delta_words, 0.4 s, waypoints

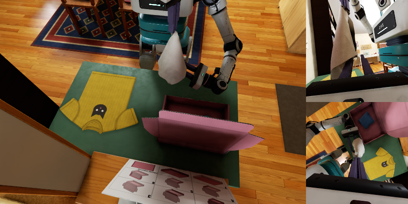R 54 466 586, 0 100 0, -74 0 -67, 2. L 71 681 599, -87 -28 40, 42 0 91, 31. Base. Camera 903, -4 87 49, 100 5 0

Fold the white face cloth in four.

R right 0 tipaway 0 close 2 L left 12 up 4 away 7 tipaway 0
